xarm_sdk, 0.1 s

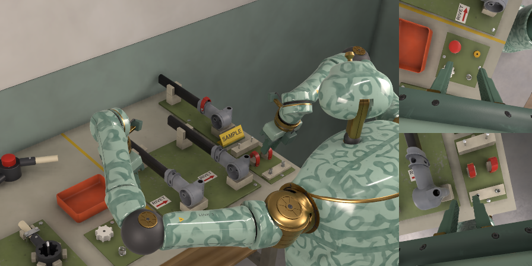R 429 -84 116, 36 -2 -93, -4 -100 0, 26. L 496 369 175, 2 -26 -97, -100 -9 0, 45. Base. Camera -529 1110 1249, 59 -56 -59, -66 -75 5
right.set_servo_cartesian([428.8, -83.8, 116.5, 179.8, -21.3, -2.2])
right.set_gripper_position(199)
left.set_servo_cartesian([495.5, 368.7, 175.3, 179.8, -15.0, -84.6])
left.set_gripper_position(346)
base.move(0.0, 0.0, 0.0)

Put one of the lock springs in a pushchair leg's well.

right.set_servo_cartesian([432.1, -98.7, 85.6, 179.7, -20.4, 4.1])
left.set_servo_cartesian([495.8, 369.0, 175.0, 179.7, -14.9, -84.6])
base.move(0.2, 0.1, 0.0)
